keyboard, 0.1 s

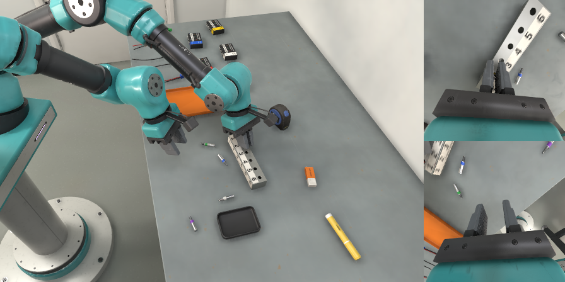R -71 651 518, 35 93 -13, -38 2 -92, 32. L 121 709 580, 26 92 -29, -75 1 -66, 8. Camera 759, 3 77 63, 100 -4 0

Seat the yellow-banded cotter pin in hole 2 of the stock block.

L> z10
